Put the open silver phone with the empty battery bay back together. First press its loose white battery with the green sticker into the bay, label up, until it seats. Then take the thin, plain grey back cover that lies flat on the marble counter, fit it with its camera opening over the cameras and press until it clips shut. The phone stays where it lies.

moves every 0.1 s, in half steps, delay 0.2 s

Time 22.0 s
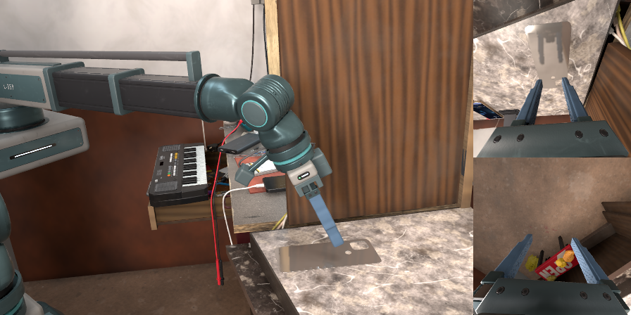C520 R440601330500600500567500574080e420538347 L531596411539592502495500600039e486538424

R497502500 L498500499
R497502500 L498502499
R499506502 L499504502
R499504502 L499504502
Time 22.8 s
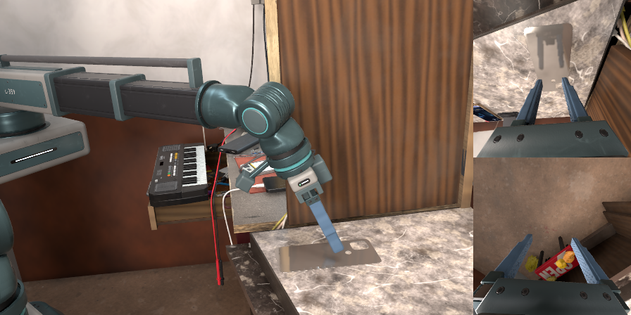C520 R440604330500600500567500574080e420540347 L531599411539592502495500600039e486540424

R497506500 L497506500
R497506500 L499506502
R499506502 L499506502
R499506502 L499506502
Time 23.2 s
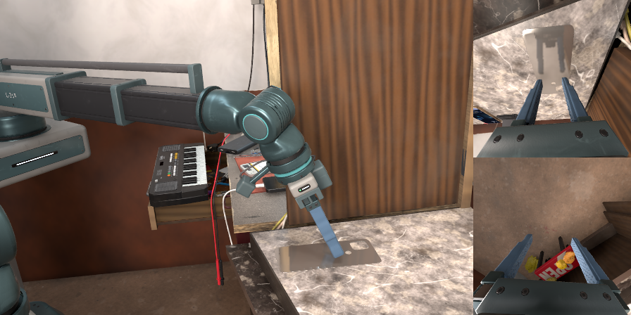C520 R440606330500600500567500574080e420543347 L531601411539592502495500600039e486543424

R499506502 L498506499
R499504502 L498504499
R500504500 L499504502
R500502500 L499502502
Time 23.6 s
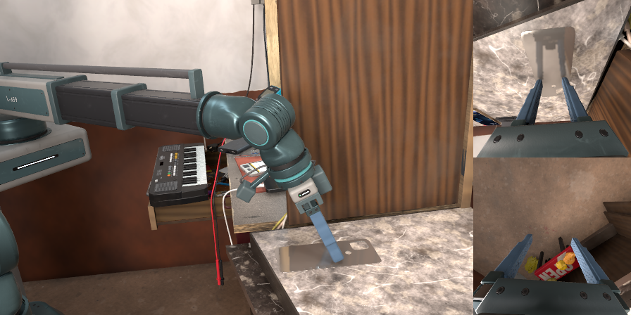C520 R440608330500600500567500574080e420545347 L531603411539592502495500600039e486545424

R499502502 L499502502
R499494502 L499496502
R500494500
hold
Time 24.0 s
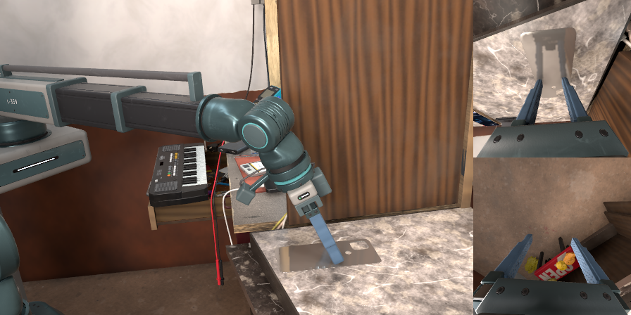C520 R440609330500600500567500574080e420546347 L531604411539592502495500600039e486546423

hold
R499496502
hold
L500498500500500503500
L491500498499500504500
L476500495
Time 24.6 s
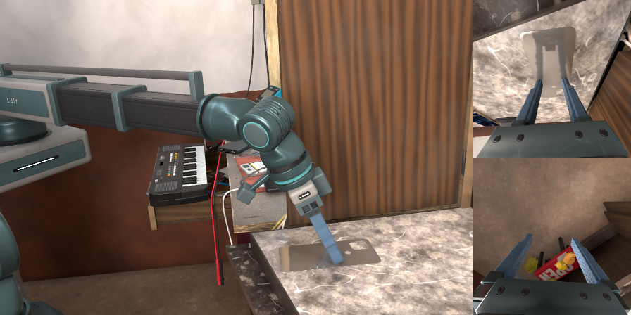C520 R440609330500600500567500574080e420546347 L531604411539592502495500600039e486546424

L457500490
L442500487
L436500485
L432500484
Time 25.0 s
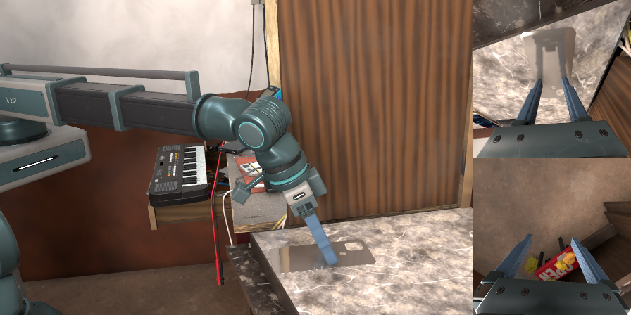C520 R440608330500600500567500574080e420546347 L527604410537593502495500600040e483546423

L439500484
L451500488
L468498493499500502500
L482496497500500497500
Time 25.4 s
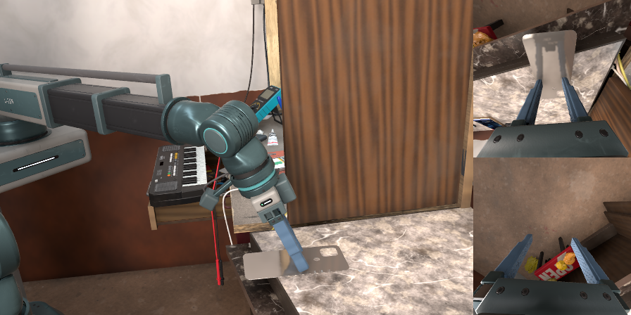C520 R440608330500600500567500574080e420546347 L515604407538593502495500600040e472546421

L493492500499500494500
L497488500499500492500
L492488501499500492540
L477492500
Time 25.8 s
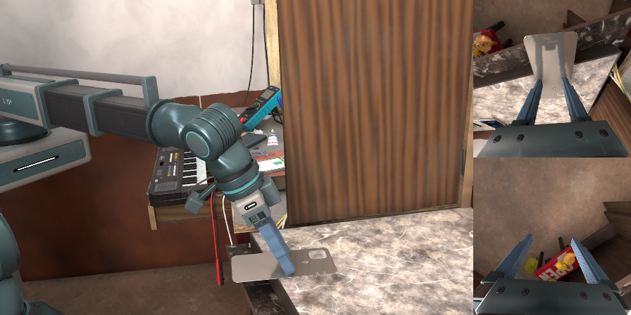C520 R440609330500600500567500574080e420546347 L511603406540592502495500600039e467546420

L468494503
L465496504
L465496504
L464496501
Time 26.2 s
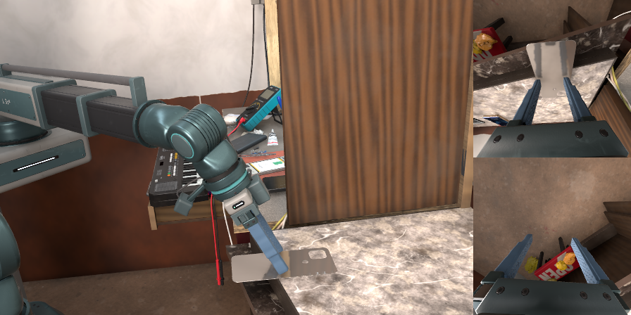C520 R440609330500600500567500574080e420546347 L507602406543590502495500600053e462546421

L472496501
L484496501
hold
L499498502
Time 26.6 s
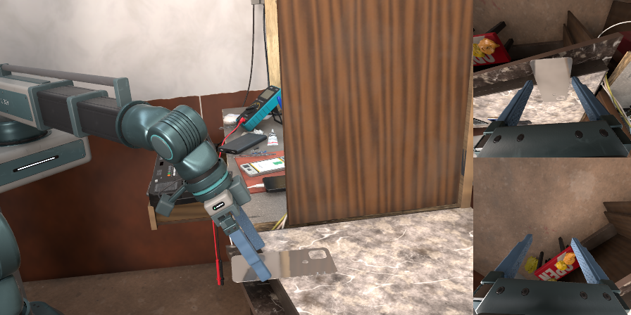C520 R440609330500600500567500574080e420546347 L501602406543590502495500600079e455546422

hold
hold
L498496503500502500500
L498500503500504503500
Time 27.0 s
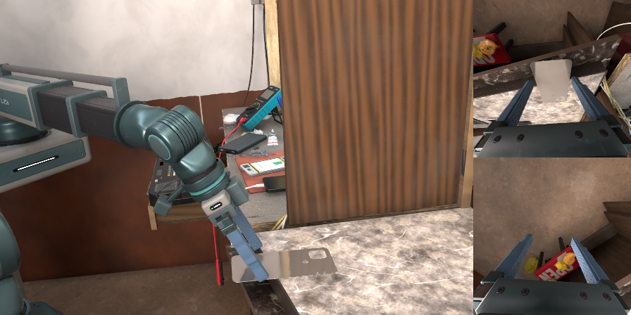C520 R440609330500600500567500574080e420546347 L500602406543590502495500600079e455546422

L498504503500502507500
L500508503499500512500
L499508502499500514500
L500506500500500510500
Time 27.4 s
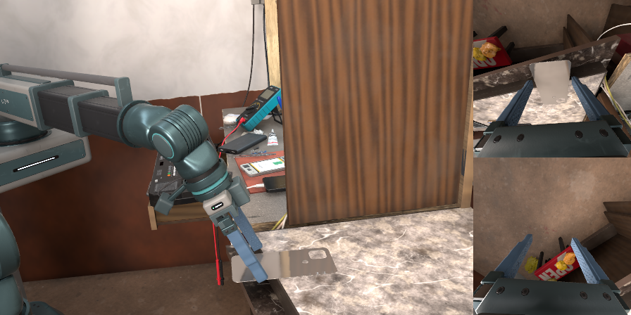C520 R440609330500600500567500574080e420546347 L500603406540592501496500600079e456546422

L500500500501500506500
L499498502
hold
hold
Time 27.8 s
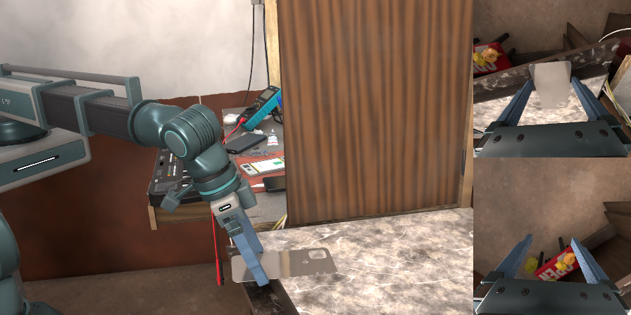C520 R440609330500600500567500574080e420546347 L500605406534594501496500600079e460546422

hold
hold
hold
hold
L499496502500500500492
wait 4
L500496500500500500496
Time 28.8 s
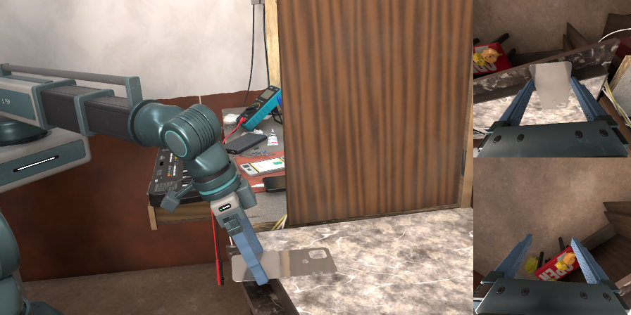C520 R440609330500600500567500574080e420546347 L500605407533594501496500600074e460546422

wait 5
R499486502e501490498 L499486502e500490500
R499470502e501474498 L499470502e500474500
R499454502e501460498 L499454502e500460500
R499450502e501456498 L499450502e500456500
R499460502e501464498 L499460502e500464500
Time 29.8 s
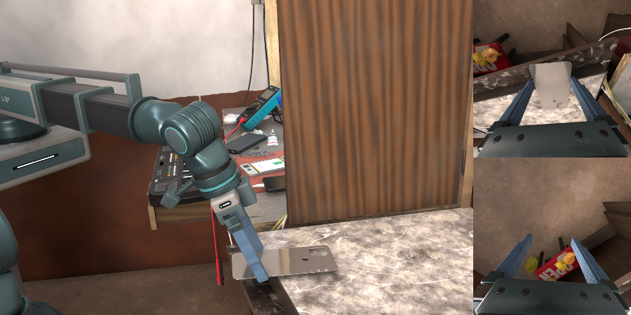C520 R440606330500600500567500574080e420543347 L500603406533594501496500600074e461543422

R500478500e501482498 L499476502e500482500
hold
hold
hold
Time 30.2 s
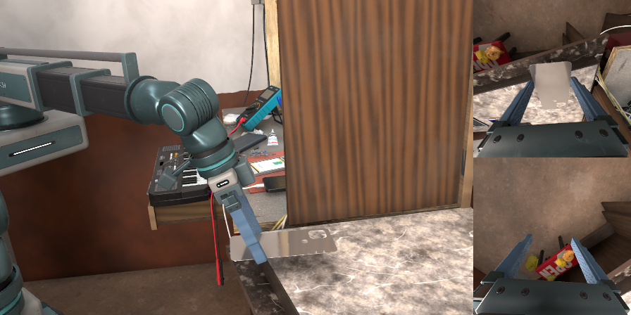C520 R440599330500600500567500574080e420536347 L500595407533594501496500600074e461536422

hold
L472496504500498500500
L444496508500496500500
L416496519500494500500
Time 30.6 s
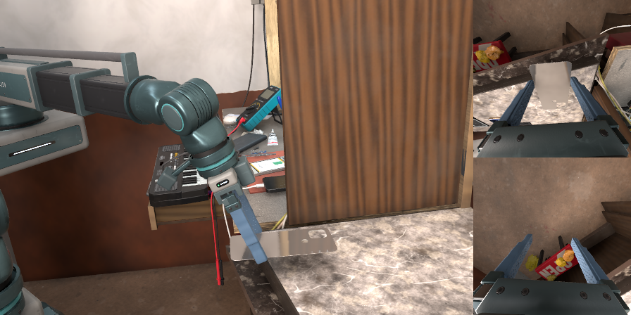C520 R440599330500600500567500574080e420536347 L500595407534594502496500600074e461536422

L408496533500494500500
R499496502 L418496559499492502500
L439496581499492502500
R499496502 L460498600499492502500
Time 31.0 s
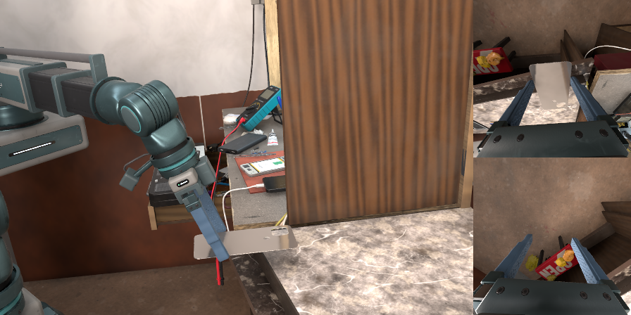C520 R440599330500600500567500574080e420536347 L483595411534594503492500600074e447536426

L475496606500492500500
L488496609500492500500
L495496609502494501500
L503498610502494501500
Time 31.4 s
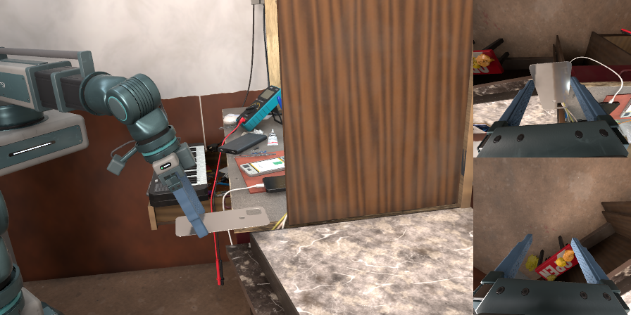C520 R440599330500600500567500574080e420536347 L475595431533594504486501599074e437536443

L510496610500492500500
L518496609500492500500
L526496605500492500500
L534496601503492500500
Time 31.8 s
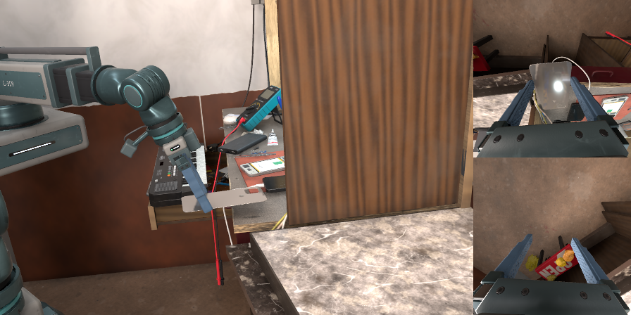C520 R440599330500600500567500574080e420536347 L476596454532595505481501598074e435536462

L543496600503492500500
L549496597500492500500
L556498595500492500500
L561496591500492500500
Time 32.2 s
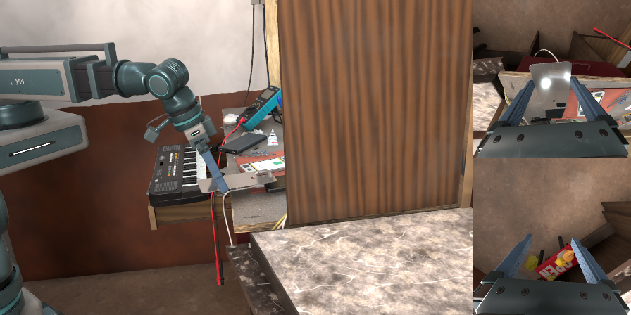C520 R440599330500600500567500574080e420536347 L484596475532595508476500597074e440536478

L564496588501492498500
L564496588501492498500
L562496584502492501500
L551496569502494501500
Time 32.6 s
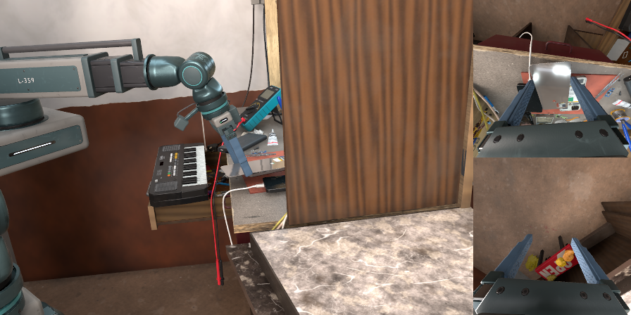C520 R440599330500600500567500574080e420536347 L496596494531595509471501596074e451536492

L537496551500496500500
L518496526
hold
hold
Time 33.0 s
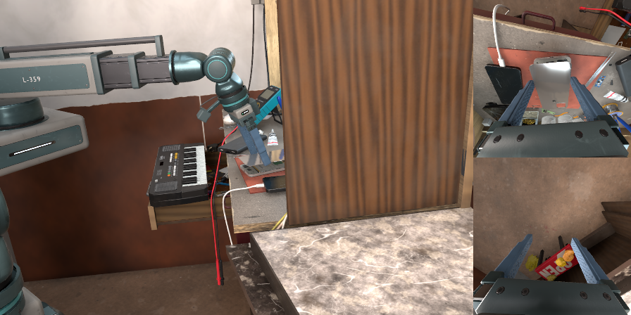C520 R440599330500600500567500574080e420536347 L506596507530595510467501594074e462536503

L497496500
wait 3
R497498500 L498498499
R497500500 L498500499
R497502500 L497502500
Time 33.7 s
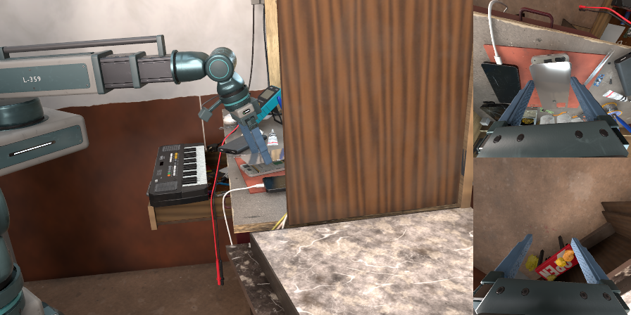C520 R440599330500600500567500574080e420536347 L506596507530595510467500594074e462536504

R500504500 L499504502
R500506500 L499506502
R499506502 L500506500
R497506500 L497506500
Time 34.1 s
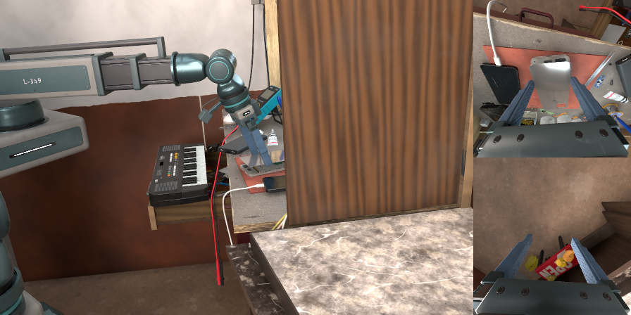C520 R440600330500600500567500574080e420537347 L506597507530595510467500594074e462537504

R497506500 L497506500
R498506499 L497506500
R499504502 L500504500
R499502502 L499502502
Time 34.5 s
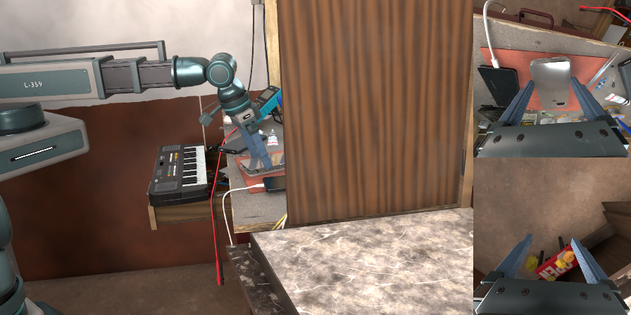C520 R440602330500600500567500574080e420539347 L506599507530595510467500594074e462539504

R499502502 L497500500
L497500500
hold
hold
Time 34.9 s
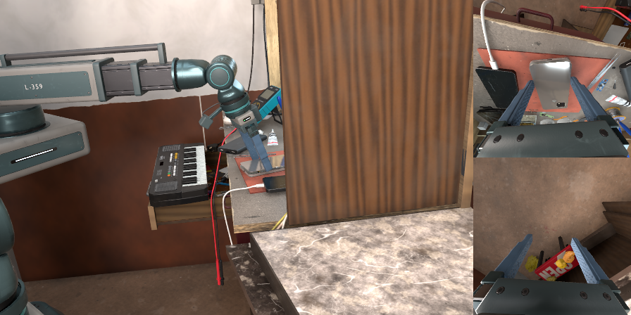C520 R440603330500600500567500574080e420540347 L506600507530595510467500594074e462540504

L499496502501500498510
hold
hold
L498498499
hold
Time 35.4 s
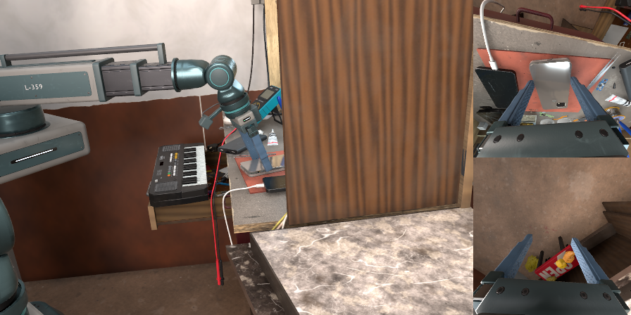C520 R440603330500600500567500574080e420541347 L506600507531595511467500594074e462541504

hold
L499496502
L499494502501500496500
L497492500502500494500
L497490500503500492500
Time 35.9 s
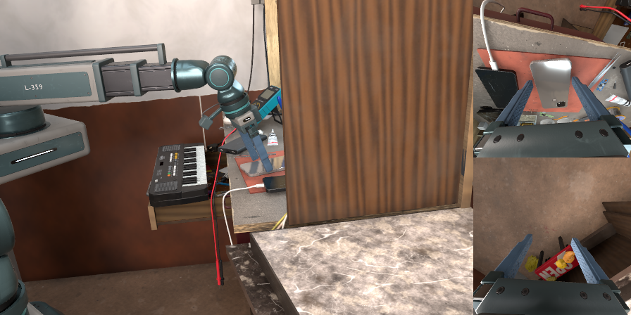C520 R440604330500600500567500574080e420541347 L506600507531595511467500594080e462541504

L506490502503500492468
L524492511
L542494517501500496500
L551494519
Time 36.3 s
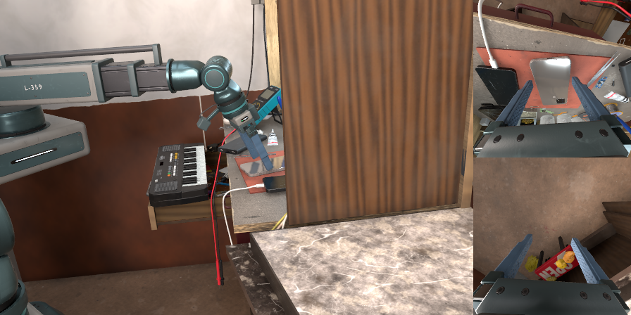C520 R440604330500600500567500574080e420541347 L507599508536593513467500594080e460541503

L542494514
hold
L505496504
hold
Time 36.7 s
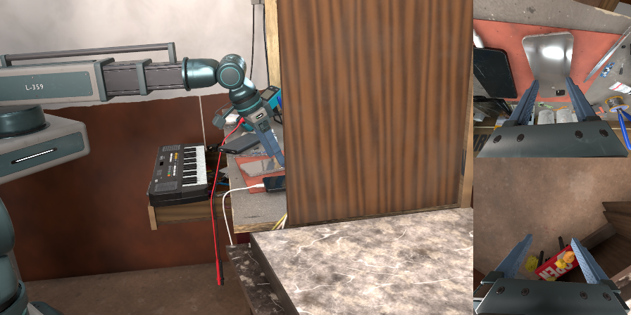C520 R440604330500600500567500574080e420541347 L516599511537592513467500594049e468541505

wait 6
L498496499
hold
hold
hold
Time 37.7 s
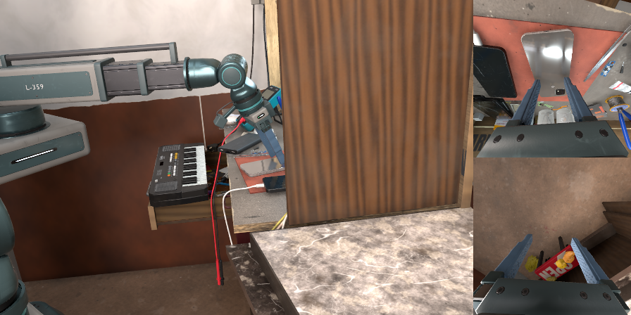C520 R440604330500600500567500574080e420541347 L516599511537592513467500594048e469541505

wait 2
R497498500 L497498500
R497502500 L497500500
R498504499 L499502502
R500504500 L499504502
R499504502 L499504502
R499506502 L497504500
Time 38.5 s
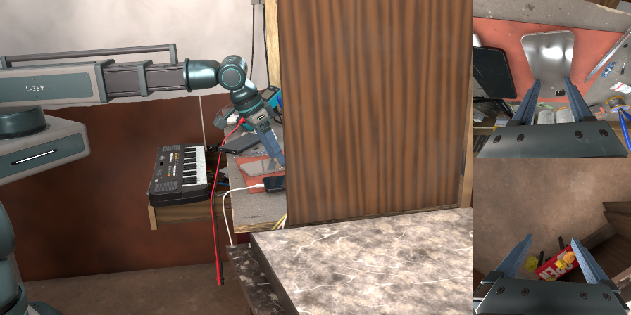C520 R440604330500600500567500574080e420541347 L516600511537592513467500594048e468541505

R499506502 L498506499
R500498500e500500500 L500498500500500500500e500500500
hold
hold
